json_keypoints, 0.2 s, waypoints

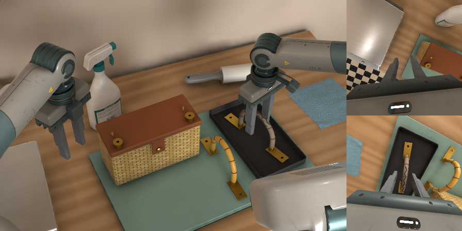R 695 -295 902, 0 0 -100, -32 95 0, 50. L 693 208 1034, -1 0 -100, 56 -83 0, 42. Base. Camera -176 278 2018, 64 -24 -73, -37 -93 -2
{"right": {"points": [695.1, -294.8, 1021.6, 706.5, -328.3, 901.7, 683.9, -262.0, 901.5]}, "left": {"points": [693.7, 207.5, 1153.6, 710.4, 182.2, 1033.4, 675.6, 233.3, 1033.7]}, "base": [0.0, 0.0, 0.000]}

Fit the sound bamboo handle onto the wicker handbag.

{"right": {"points": [694.9, -294.1, 1060.4, 706.2, -327.7, 940.5, 683.6, -261.3, 940.3]}, "left": {"points": [693.7, 207.5, 1153.7, 710.5, 182.2, 1033.5, 675.7, 233.3, 1033.8]}, "base": [-0.1, 0.0, 0.000]}
